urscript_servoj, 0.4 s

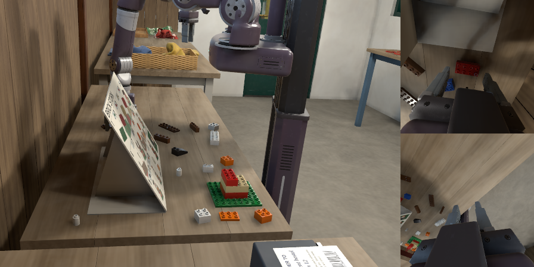R joints 38 -6 42 111 0 33 -18, 285 -363 323, 1 0 -100, -33 -94 0, 37. L joints -13 80 -11 102 160 -11 -45, 442 114 53, -1 7 -100, 98 21 0, 79. Torso joints 806. Base. Camera 52 1345 525, 8 -93 -35, -99 -11 7
servoj([0.6597, -0.1046, 0.7335, 1.9377, 0.0027, 0.5678, -0.3221]) # right
rq_move(154) # right
servoj([-0.2293, 1.3999, -0.1851, 1.7721, 2.7972, -0.1893, -0.7897]) # left
rq_move(40) # left
set_torso([0.806])
set_base([0.000, 0.000, 0.0000])

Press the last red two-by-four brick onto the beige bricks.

servoj([0.6597, -0.1061, 0.7319, 1.9381, 0.0028, 0.5706, -0.3221]) # right
servoj([-0.2244, 1.3920, -0.1803, 1.7881, 2.7716, -0.1769, -0.7685]) # left
set_torso([0.805])
set_base([0.000, 0.000, 0.0001])
